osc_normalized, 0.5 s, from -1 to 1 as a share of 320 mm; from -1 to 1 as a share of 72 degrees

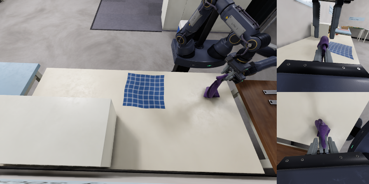R 472 -38 246, 0 -1 -100, -92 -38 1, 30. L 469 -29 200, 38 -93 0, -93 -38 0, 6. Base. Camera 960 -562 824, -52 1 -85, -2 100 2

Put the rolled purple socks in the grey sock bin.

[0.036, -0.063, 0.071, 0.000, 0.000, 0.047, -0.66, -0.001, 0.000, 0.000, 0.217, -0.510, -0.009, 0.98, 0.000, 0.000, 0.000]
